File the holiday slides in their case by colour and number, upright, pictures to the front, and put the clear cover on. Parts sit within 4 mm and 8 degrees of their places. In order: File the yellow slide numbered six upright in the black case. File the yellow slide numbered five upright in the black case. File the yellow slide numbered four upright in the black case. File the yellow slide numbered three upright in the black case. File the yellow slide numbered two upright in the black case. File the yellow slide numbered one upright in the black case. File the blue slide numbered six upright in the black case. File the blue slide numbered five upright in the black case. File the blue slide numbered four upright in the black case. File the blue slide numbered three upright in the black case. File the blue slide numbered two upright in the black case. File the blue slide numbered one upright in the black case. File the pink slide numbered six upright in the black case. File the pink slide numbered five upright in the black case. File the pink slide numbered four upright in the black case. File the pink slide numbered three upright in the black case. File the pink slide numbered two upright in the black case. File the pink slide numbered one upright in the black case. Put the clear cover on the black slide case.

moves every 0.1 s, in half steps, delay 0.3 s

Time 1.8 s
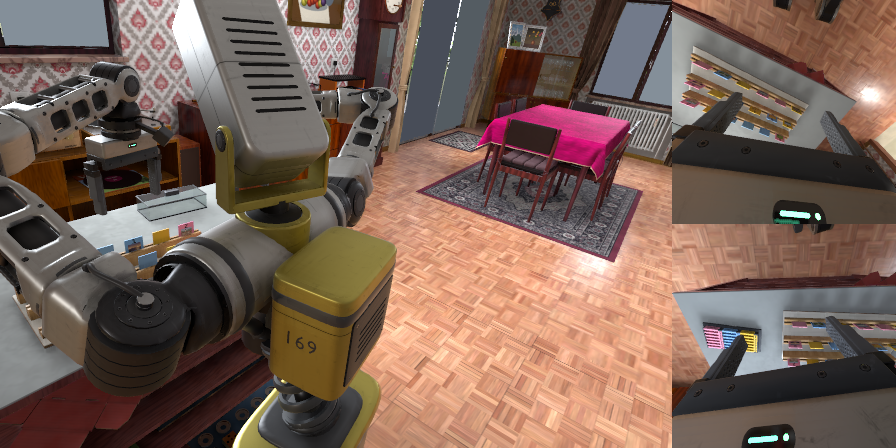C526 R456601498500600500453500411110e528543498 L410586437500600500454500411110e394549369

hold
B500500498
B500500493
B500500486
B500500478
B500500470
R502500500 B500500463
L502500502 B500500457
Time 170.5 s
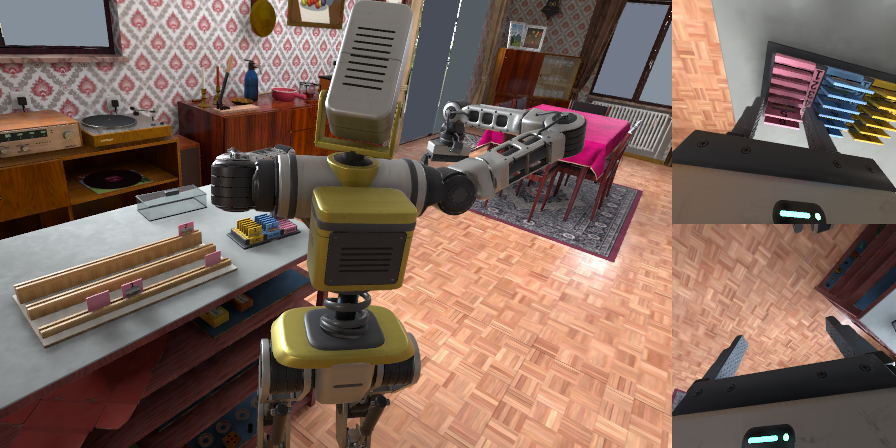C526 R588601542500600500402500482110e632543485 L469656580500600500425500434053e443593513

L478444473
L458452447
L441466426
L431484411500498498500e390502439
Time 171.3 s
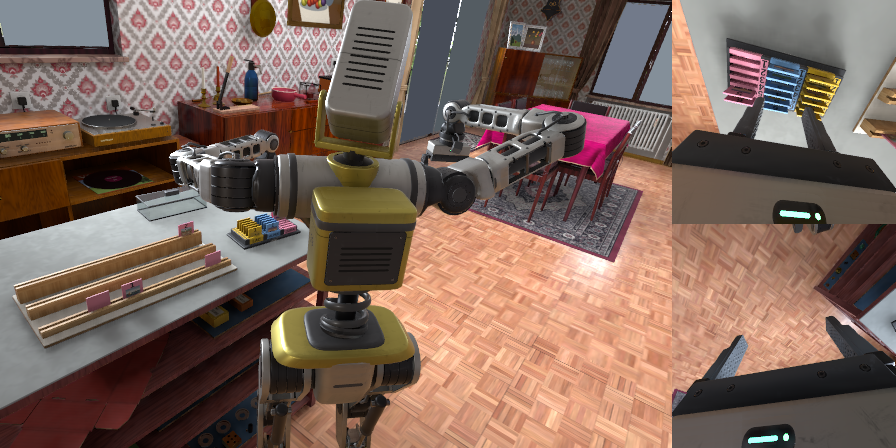C526 R587601542500600500402500482110e632543485 L454642562500600501425501433053e418590503

L430502409498496500500
L430502409
L431502411
L431502411498498498500
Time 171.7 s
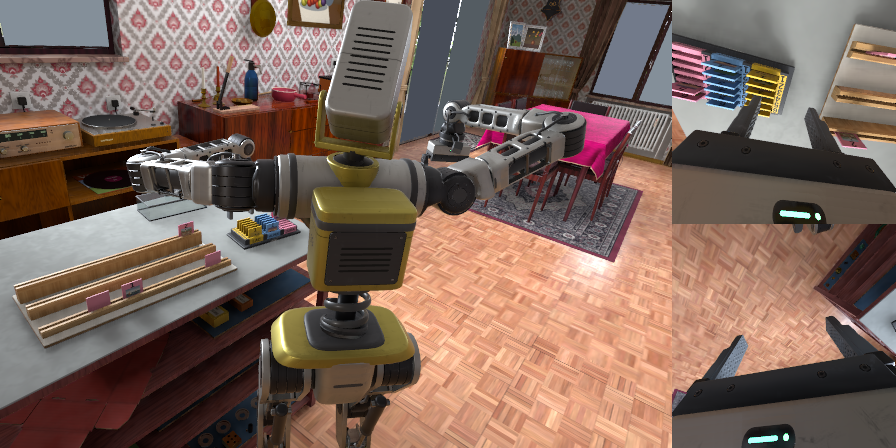C526 R588601542500600500402500482110e632543485 L440641543500600501426501432062e400589486

L430502409
L431500411500496500500
L431500411
L431500411
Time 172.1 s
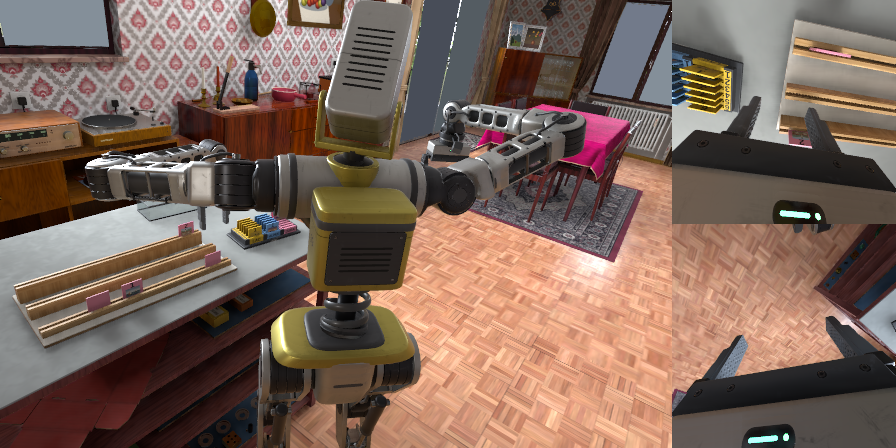C526 R588601542500600500402500482110e632543485 L424642523500600500428500431062e389586464

L432500409498498500500
L434500409
L436500408500496500500
L440500406e532450400
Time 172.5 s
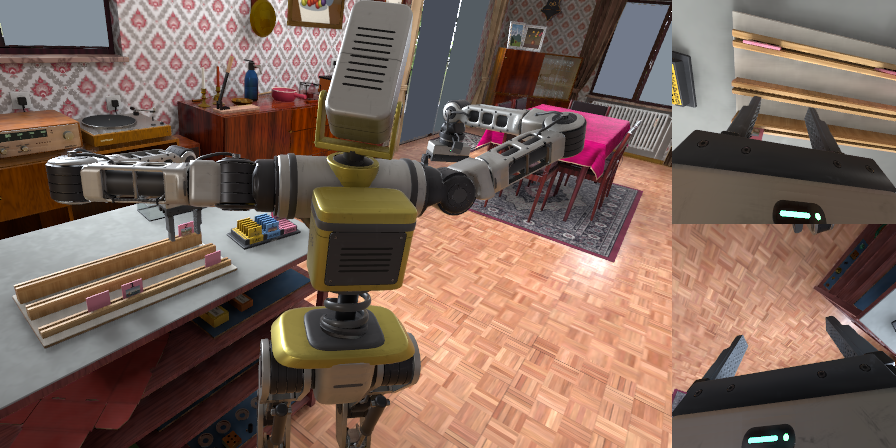C526 R588601542500600500402500482110e632543485 L409642504500600501429501430062e384578440

L441500401e539454409
L445500401498498500500e544456415
L449500400498496500500e548458426
L453502398e552462430
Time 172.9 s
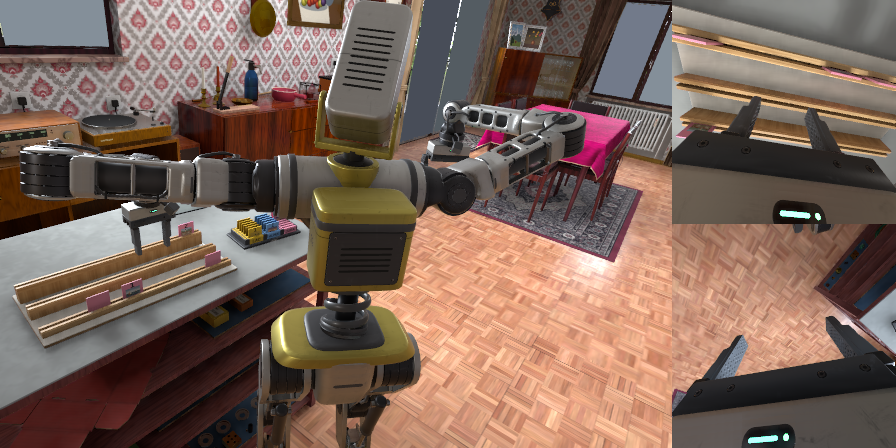C526 R588602542500600500402500482110e632543485 L397642487500600501430501428062e389566418

L457504397500498500500e555468435
L462514408
L469524426
L480528456
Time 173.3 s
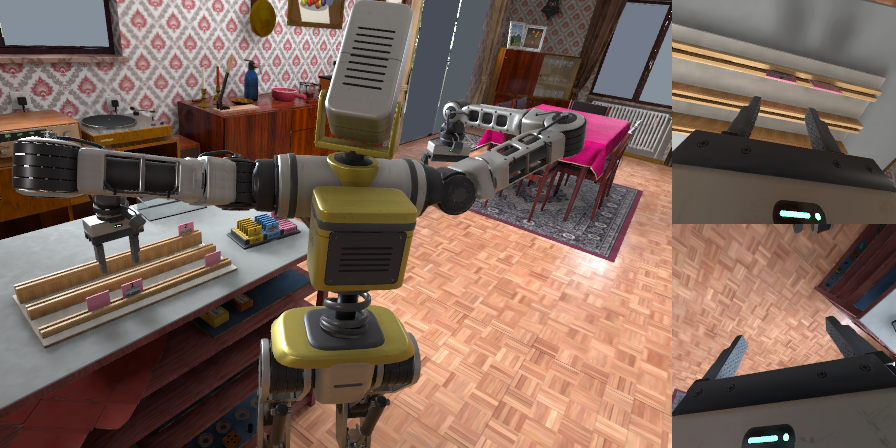C526 R588601542500600500402500482110e632543485 L386642465500600500431500427062e399557401

L491526483
L500516498
L500506500
hold
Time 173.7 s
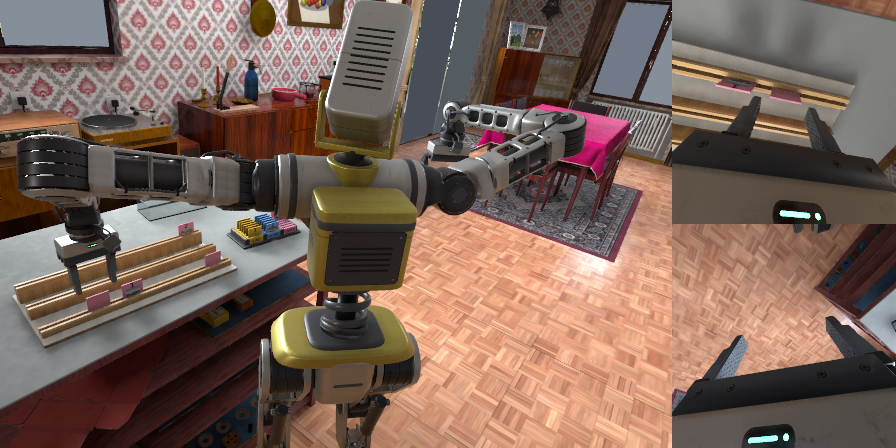C526 R588601542500600500402500482110e632543485 L379646449500600501432501427062e406554393

hold
L500514500498500500500
L500528500498498502500
L498532500498498502500
L500526500
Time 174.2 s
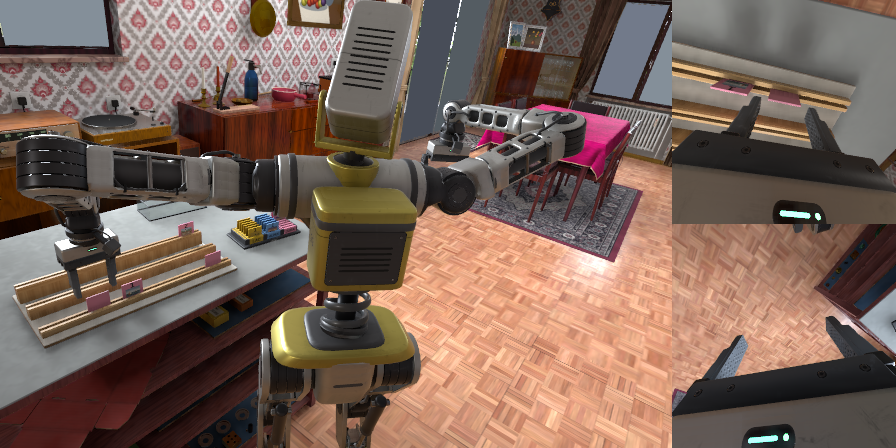C526 R588601542500600500402500482110e632543485 L379648449500600500432500427062e405554394

L500516500
hold
hold
L500500500500500500482
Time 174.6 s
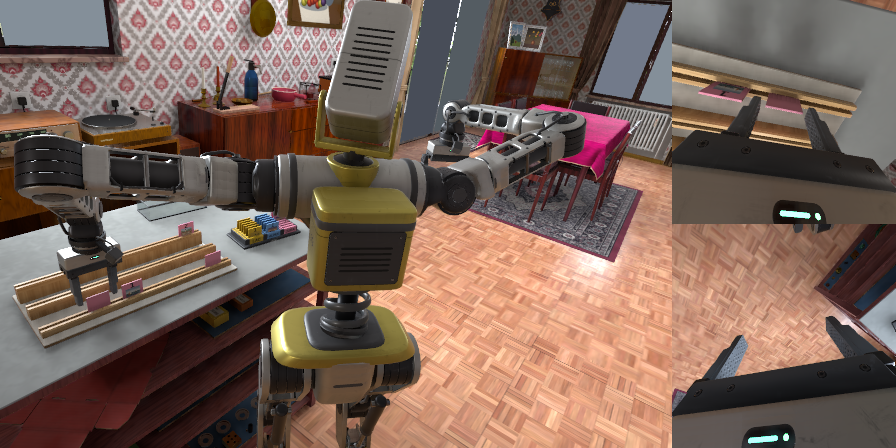C526 R588601542500600500402500482110e632543485 L379654449499600499432499426062e402556397

hold
hold
hold
hold
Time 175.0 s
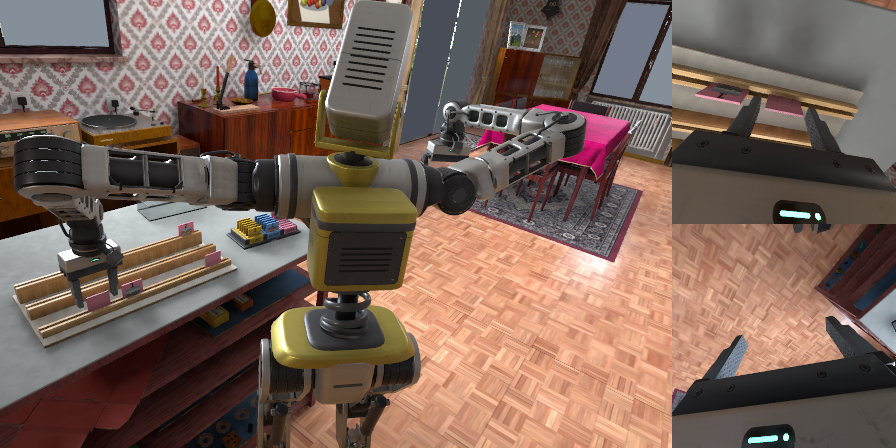C526 R588601542500600500402500482110e632543485 L379655449499600499432499426057e402556397

L500500500500500500495
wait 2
L500484500
L500464502e516494484
L503442504e521488481
L506430511500504500500e521486481
L515430536500514500500e507492495
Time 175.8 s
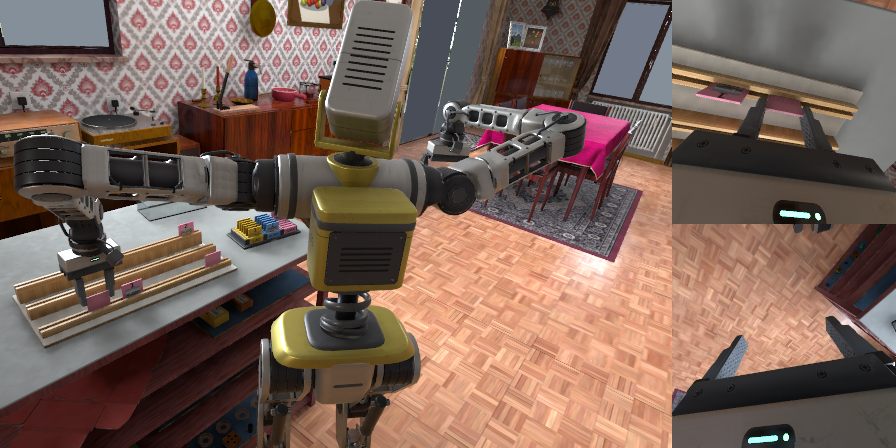C526 R587601542500600500402500482110e632543485 L379654449499600499432499426047e403556397

L525440561500526498500
L528462569500534498500
L527482563502536498500
L526494557502538498500
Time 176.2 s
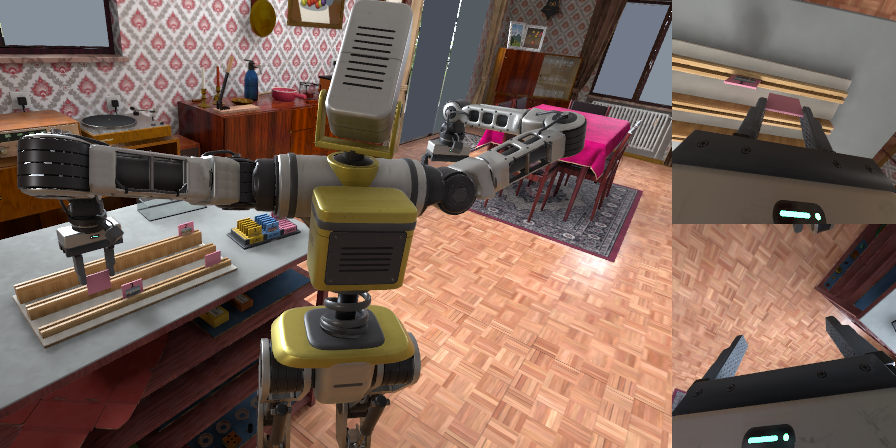C526 R588601542500600500402500482110e632543485 L381640453499600500429499429047e406553393

L526498555502538498500
L524500555502538500500
L524500555502538500500
L528500555500538498500
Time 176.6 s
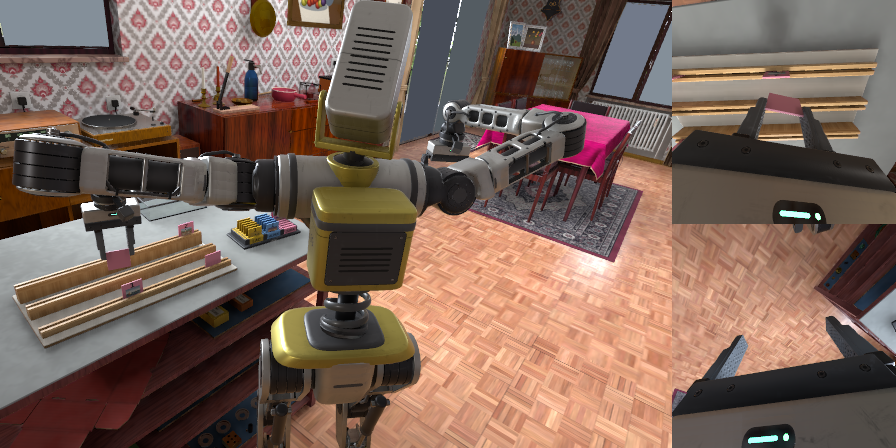C526 R588601542500600500402500482110e632543485 L387634466500600500413500450047e400556400

L530500552500538498500
L530500552502538498500
L530500550502538498500
L532500550500536498500
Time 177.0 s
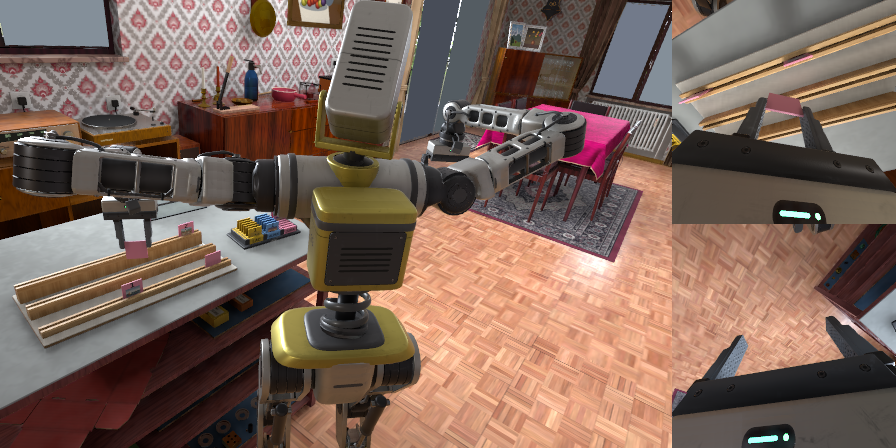C526 R588601542500600500402500482110e632543485 L392634477501600501404501474047e394560408

L533500550500536500500
L533500550500538500500
L533500548500538498500
L535500547500538498500
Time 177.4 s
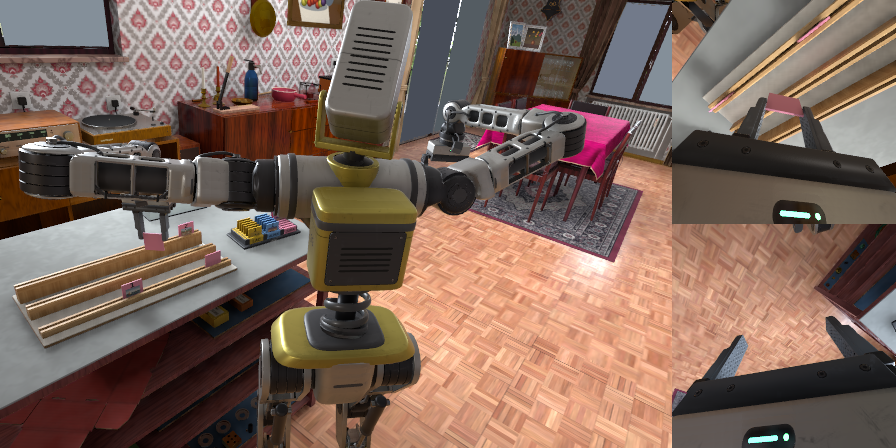C526 R588601542500600500402500482110e632543485 L398634488502600500400502502047e389566419

L537500547500538498500
L537500547500538498500
L537500545500538498500
L537500545500538500500
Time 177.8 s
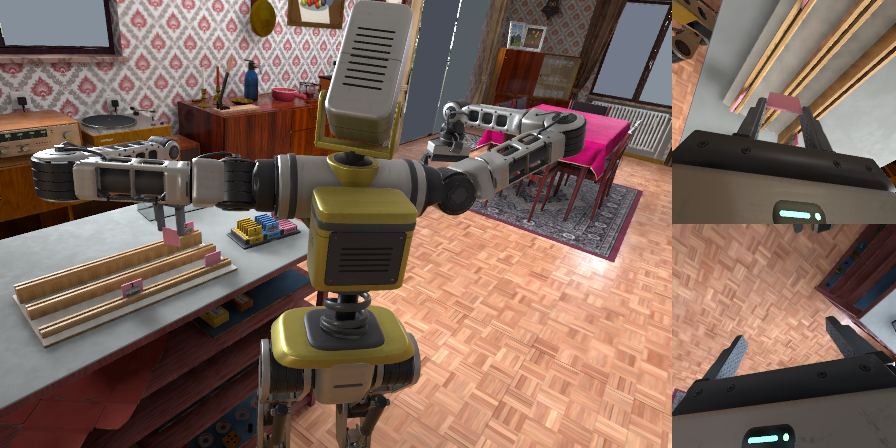C526 R588601542500600500402500482110e632543485 L407634499503600499406503533047e385573431

L537500545500538500500e503522562
L537500545500538498500
L537500547500536498500
L539500545498536500500
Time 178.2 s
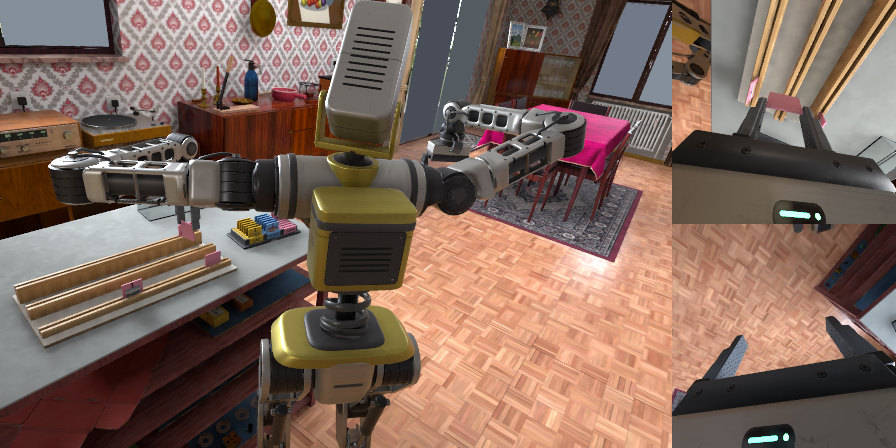C526 R588601542500600500402500482110e632543485 L415634509504600497419505559047e384580444

L539500545498538500500
L537500545500538498500
L537500545500538498500
L537500545500538500500
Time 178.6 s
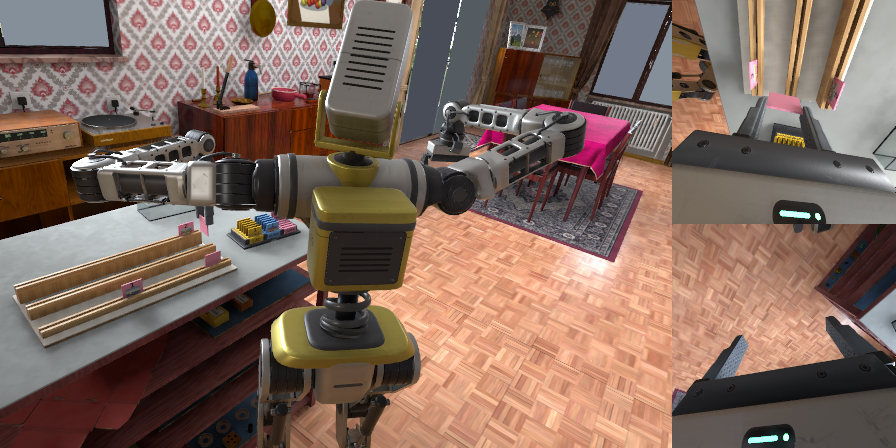C526 R588601542500600500402500482110e632543485 L422634518504600496436506576047e387584458

L539500545500538500500
L539500545500538500500
L537500545498538500500
L537500545498536500500
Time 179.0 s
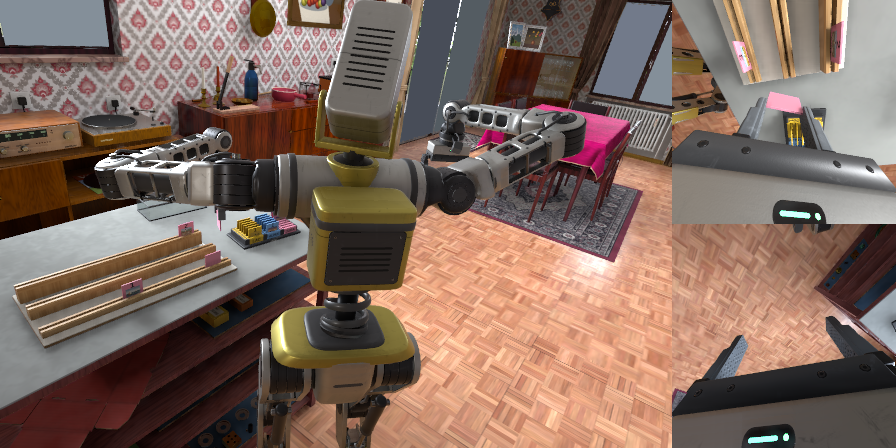C526 R587601542500600500402500482110e632543485 L431634529503600493464507593047e392587472

L537500545498536500500
L537500545500538500500
L537500545500538500500
L537500545500538500500e541490549
